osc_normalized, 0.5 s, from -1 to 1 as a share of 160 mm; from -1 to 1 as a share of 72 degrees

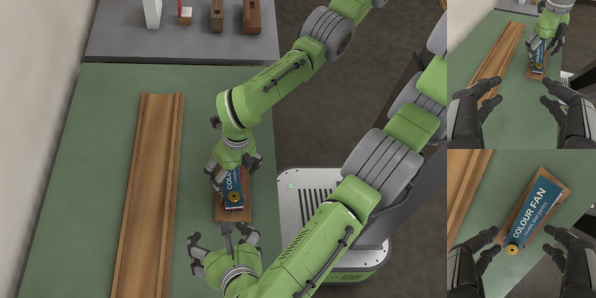R 425 176 90, 1 1 -100, -83 -56 -1, 76, tips 19 -46 147, 18 46 147, -18 46 147, -18 -46 147. L 458 383 200, 17 -69 -70, -97 -24 0, 67, tips 18 42 147, 18 -41 147, -18 -42 147, -18 42 146. Base. Camera 476 651 931, -3 -55 -84, -100 2 3

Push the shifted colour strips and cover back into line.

[0.010, -0.168, 0.000, -0.005, 0.002, -0.296, -0.20, 0.000, 0.000, 0.000, 0.000, 0.000, 0.000, 0.000, 0.000, 0.000, 0.000, 0.000, 0.000, 0.000, 0.000, 0.000, 0.000, 0.000, 0.000, -0.07, 0.000, 0.000, 0.000, 0.000, 0.000, 0.000, 0.000, 0.000, 0.000, 0.000, 0.000, 0.000, 0.000, 0.000, 0.000]
